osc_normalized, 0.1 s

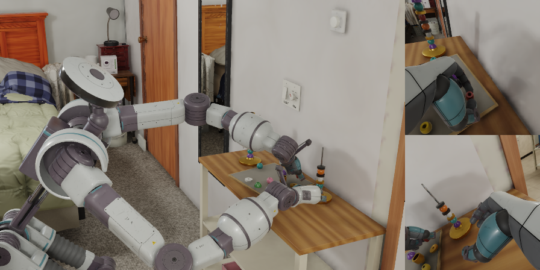R 942 -106 899, 13 85 -50, 99 -16 -1, 59, tips 22 19 153, 30 98 155, 6 98 154. L 995 139 856, 50 4 -87, 19 -98 6, 5, tips 24 -39 133, 27 -75 135, 9 -55 80. Base. Camera 370 -1829 1787, 10 93 -34, 99 -10 0

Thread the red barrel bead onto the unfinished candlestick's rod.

[0.000, 0.000, 0.000, 0.000, 0.000, 0.000, 0.01, 0.000, 0.000, 0.000, 0.000, 0.000, 0.000, 0.000, 0.000, 0.000, 0.009, -0.042, 0.113, 0.000, 0.000, -0.085, 0.96, 0.000, 0.000, 0.000, 0.000, 0.000, 0.000, 0.000, -0.004, 0.013, 0.000, 0.000, 0.000]
